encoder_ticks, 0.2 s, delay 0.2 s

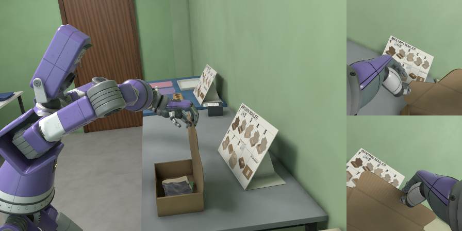R joints 142 18 -114 99 51 -66 96, 620 12 330, 39 1 -92, 92 0 39, 0, tips 15 38 124, 22 52 125, 4 53 125, -13 53 122. L joints 124 70 -119 98 119 -4 42, 605 254 236, 30 -81 -50, -94 -35 0, 32, tips 15 -24 124, 21 -71 125, 4 -70 125, -13 -71 122. Torso joints 444. Base. Camera 486 -1176 779, 5 94 -33, 99 -8 -9
3668,2250,757,3173,2632,1298,3144,0,15,38,124,22,52,125,4,53,125,-13,53,122,3462,2849,699,3161,3398,1999,2528,32,15,-24,124,21,-71,125,4,-70,125,-13,-71,122,444,0,0,2048

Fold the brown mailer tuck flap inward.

3671,2255,731,3239,2517,1262,3241,0,16,53,119,21,44,122,4,50,123,-12,49,120,3470,2849,693,3163,3397,2000,2531,32,15,-24,124,21,-71,125,4,-70,125,-13,-71,122,443,0,0,2048
